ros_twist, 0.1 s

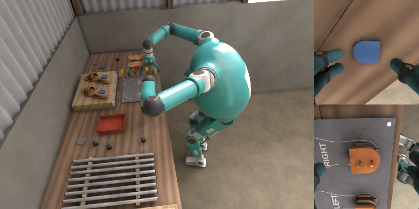R 472 -116 91, -1 0 -100, -93 -37 1, 120, tips 0 -69 146, 12 68 147, -12 68 147. L 365 240 48, -1 1 -100, -53 -85 -1, 66, tips 0 42 142, 12 -40 143, -12 -41 144. Base. Camera 75 1050 956, 21 -68 -71, -97 -25 -4

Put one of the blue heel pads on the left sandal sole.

right_twist: {linear: {x: 0.078, y: -0.195, z: 0.037}, angular: {x: 0.02, y: 0.11, z: 0.93}}
right_gripper: {position: 0.102}
right_thumb: {thumb_x: 0.000, thumb_y: 0.022, thumb_z: 0.000}
right_index: {index_x: 0.000, index_y: -0.045, index_z: 0.007}
right_middle: {middle_x: 0.000, middle_y: -0.045, middle_z: 0.007}
left_twist: {linear: {x: -0.006, y: -0.006, z: -0.111}, angular: {x: -0.10, y: -0.02, z: 0.01}}
left_gripper: {position: 0.058}
left_thumb: {thumb_x: 0.000, thumb_y: -0.022, thumb_z: -0.024}
left_index: {index_x: 0.000, index_y: 0.023, index_z: -0.028}
left_middle: {middle_x: 0.000, middle_y: 0.017, middle_z: -0.023}
cmd_vel: {linear: {x: 0.000, y: 0.000}, angular: {z: 0.00}}
